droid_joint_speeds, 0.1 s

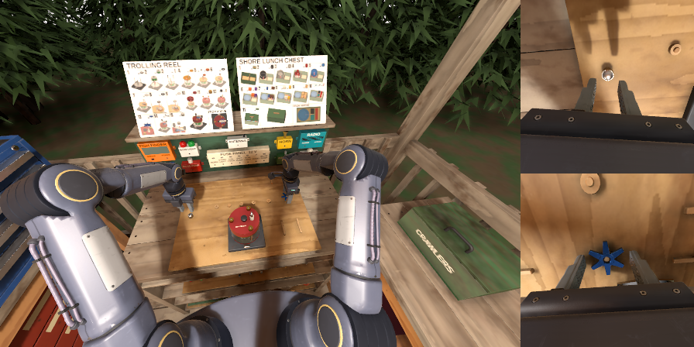R joints 5 53 6 76 -31 55 -73, 576 -219 33, 0 0 -100, 100 0 0, 66. L joints 6 42 3 87 -28 54 4, 530 250 75, 0 0 -100, -17 -99 0, 32. Torso joints 566. Base. Camera 55 -11 723, 71 -10 -70, -14 -99 0

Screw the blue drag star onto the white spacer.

[0.00, 0.00, 0.00, 0.00, 0.00, 0.00, 0.00, 0.62, 0.00, 0.00, 0.00, 0.00, 0.00, 0.00, 0.00, 0.71, 0.000, 0.000, 0.000, 0.00]
